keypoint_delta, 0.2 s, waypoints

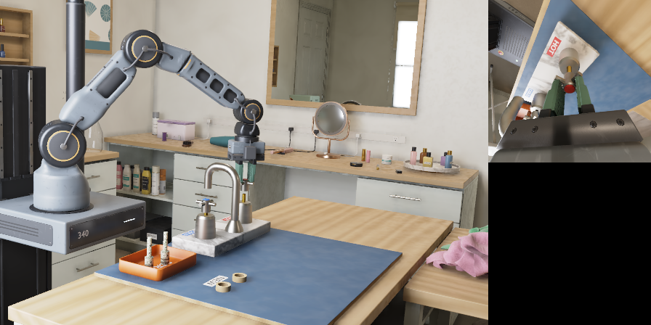R 17 296 1649, 1 100 0, 96 -1 27, 22. Base. Camera 470, 1 15 99, 100 -5 0

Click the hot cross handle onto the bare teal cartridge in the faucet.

R500511500521500506479500494
